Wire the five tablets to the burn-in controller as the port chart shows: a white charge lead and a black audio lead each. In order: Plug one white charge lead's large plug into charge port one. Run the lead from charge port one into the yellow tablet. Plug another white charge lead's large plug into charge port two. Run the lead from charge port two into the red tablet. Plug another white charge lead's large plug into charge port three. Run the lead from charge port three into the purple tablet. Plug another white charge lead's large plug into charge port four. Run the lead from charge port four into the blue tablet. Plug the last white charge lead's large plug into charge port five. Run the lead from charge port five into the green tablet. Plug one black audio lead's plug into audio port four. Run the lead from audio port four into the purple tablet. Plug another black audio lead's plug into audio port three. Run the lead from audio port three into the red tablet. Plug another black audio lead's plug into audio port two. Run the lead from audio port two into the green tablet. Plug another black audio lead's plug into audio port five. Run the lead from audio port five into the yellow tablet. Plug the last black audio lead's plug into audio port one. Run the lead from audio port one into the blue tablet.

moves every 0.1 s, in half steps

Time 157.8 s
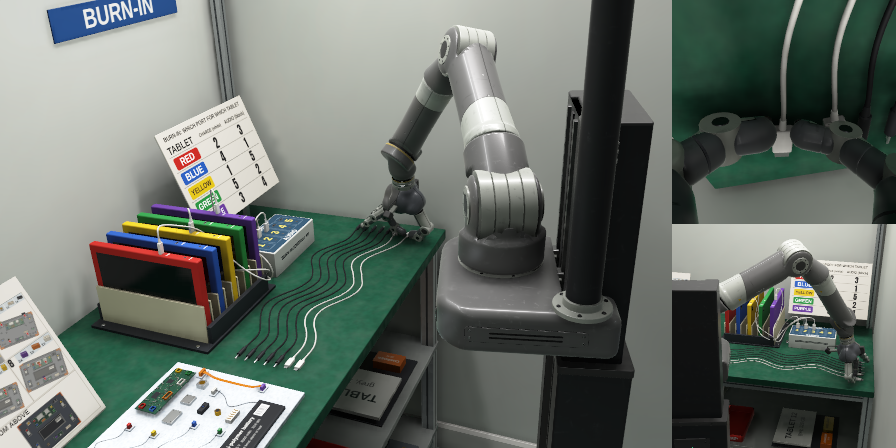C525 R536712690506597525419490558009t500483659i530624657m500515661r470625657e561573612

Rt500500499m500499499
R501502498501500503500t500502498i500498502m500494497r500498501
R501500498502500505500t500505496i500493506m500489494r500494505
R502488501504500506500t500507496m500487493r500493506
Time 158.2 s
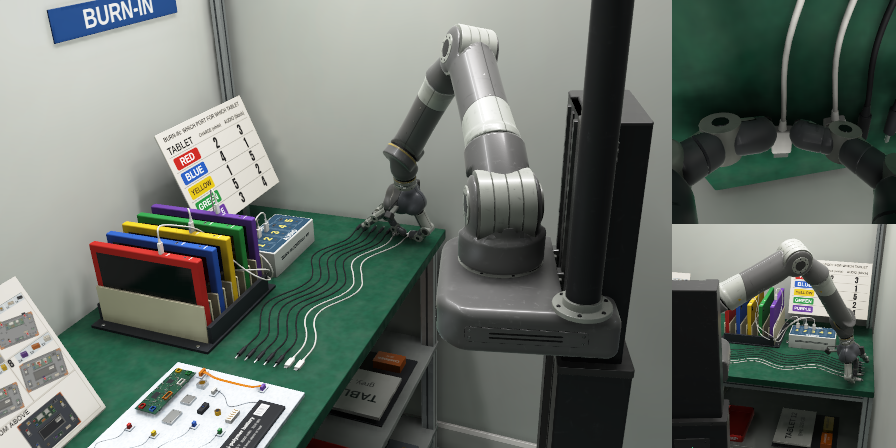C525 R536712690505597526420488558009t500482658i530623659m500514660r470622659e562573611

R500476500505500504500i500493506r500492506
R498468499503498503500t500508495i500492506m500487493r500492506
R500468500i500492506r500492506
R502480501i500492506r500492505
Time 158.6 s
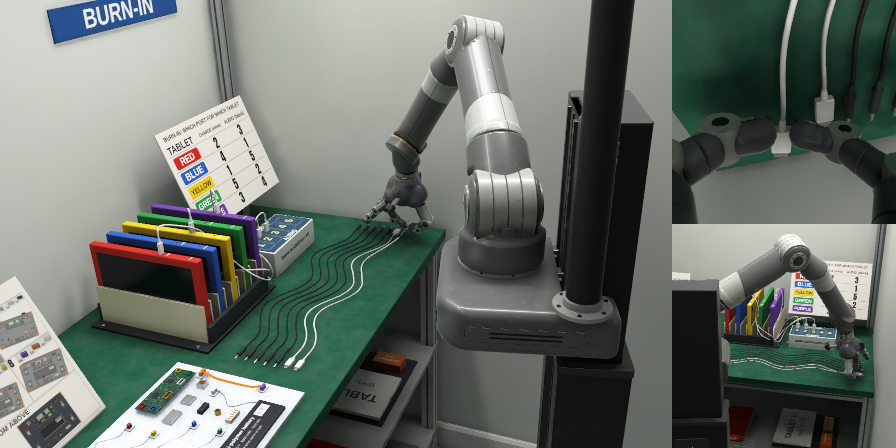C525 R536705690502596528419485557008t500482658i530612667m500514660r470612667e564568608

Ri500492505r500492505
Rr500492505
Ri500498501r500492505
R501496498t500510494i500497502m500485491r500492505
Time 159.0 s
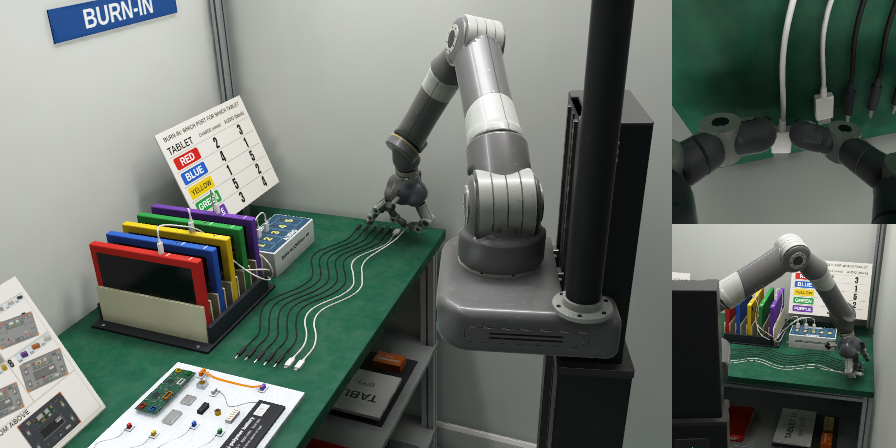C525 R536705690502596528419485557008t500482658i530606671m500514660r470602673e564568608

R501474498500502500500t500514492i500496502m500479487r500494503
R501448498i500496502
R501418496501504498500t500514491m500478486e512454466
R505396493501506498500t500511493i500497502m500483490r500497501e514444454
